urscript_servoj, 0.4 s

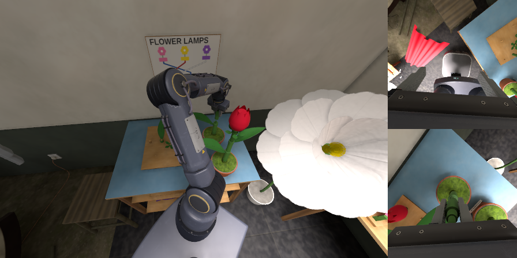R joints -5 34 -96 95 35 55 0, 233 -628 285, -1 -24 -97, -100 5 -1, 23. L joints -34 22 -3 59 -17 109 27, 432 108 537, 0 0 -100, 0 -100 0, 110. Torso joints 532. Base. Head -55 48. Camera 17 -66 803, 38 -55 -75, -82 -57 0
servoj([-0.0917, 0.5922, -1.6826, 1.6565, 0.6147, 0.9680, -0.0020]) # right
rq_move(202) # right
servoj([-0.5911, 0.3876, -0.0582, 1.0274, -0.2933, 1.8977, 0.4643]) # left
rq_move(0) # left
set_torso([0.532])
set_base([0.000, 0.000, 0.0000])
set_head([-0.9618, 0.8427])

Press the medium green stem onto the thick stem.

servoj([-0.0721, 0.5985, -1.6528, 1.6708, 0.6264, 0.9408, -0.0076]) # right
rq_move(232) # right
set_base([0.000, 0.000, 0.0001])
